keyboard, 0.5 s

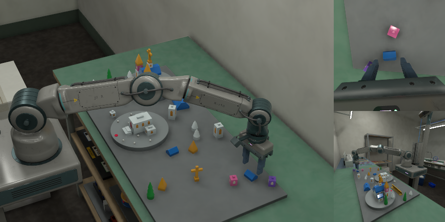R 285 1161 1218, 0 100 0, -61 0 79, 55. Base. Camera 2052, 0 61 79, 100 0 0

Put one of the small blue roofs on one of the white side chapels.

> f36 w1
